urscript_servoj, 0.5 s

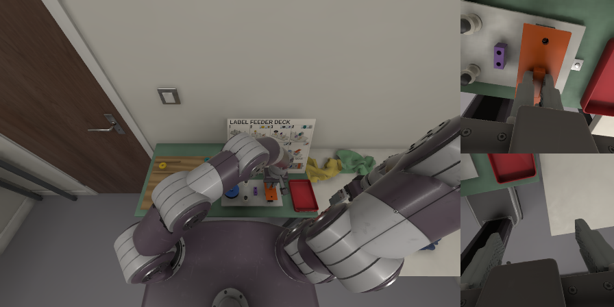R joints 54 -6 32 120 0 34 -54, 216 -407 1110, 0 0 -100, 0 -100 0, 94. L joints -52 49 26 67 0 38 52, 355 -190 950, 1 -1 -100, 0 -100 1, 13. Torso joints 828. Base. Head 0 55. Camera 14 -3 1694, 57 0 -82, 0 -100 0
servoj([0.9482, -0.1089, 0.5542, 2.0925, -0.0031, 0.5980, -0.9465]) # right
rq_move(0) # right
servoj([-0.9082, 0.8486, 0.4549, 1.1710, -0.0010, 0.6561, 0.9074]) # left
rq_move(220) # left
set_torso([0.828])
set_base([0.000, 0.000, 0.0000])
set_head([0.0000, 0.9607])

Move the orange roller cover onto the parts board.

servoj([0.9475, -0.1098, 0.5542, 2.0934, -0.0033, 0.5976, -0.9457]) # right
servoj([-0.8032, 0.7091, 0.5056, 1.3037, 0.0005, 0.6165, 0.8013]) # left
rq_move(254) # left
set_head([0.0016, 0.9596])
